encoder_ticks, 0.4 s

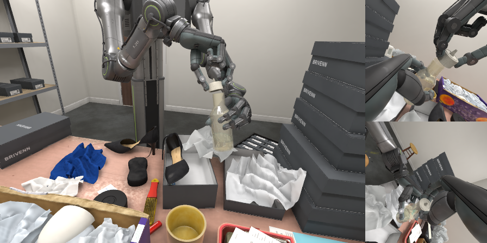R joints 36 14 96 41 -80 -52, 756 -175 332, 46 0 -89, 39 90 20, 31, tips 18 30 148, 29 79 149, 8 80 149, -12 51 67, -26 50 61. L joints 47 -12 32 103 -28 -50, 798 -188 228, 12 -92 -36, -94 1 -34, 43, tips 18 -26 147, 29 -84 149, 7 -91 148, -12 -51 66, -26 -50 60. Torso joints 881. Camera 1150 -556 449, -75 52 -41, 55 83 4
2455,2209,3143,2518,1139,1460,31,18,30,148,29,79,149,8,80,149,-12,51,67,-26,50,61,2579,1914,2412,3220,1734,1476,43,18,-26,147,29,-84,149,7,-91,148,-12,-51,66,-26,-50,60,881

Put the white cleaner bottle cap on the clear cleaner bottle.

2458,2203,3125,2531,1126,1341,17,22,69,132,26,58,141,7,62,141,-12,51,67,-25,49,61,2580,1914,2411,3220,1734,1475,28,21,-65,134,27,-65,144,7,-69,141,-13,-51,66,-26,-50,60,881
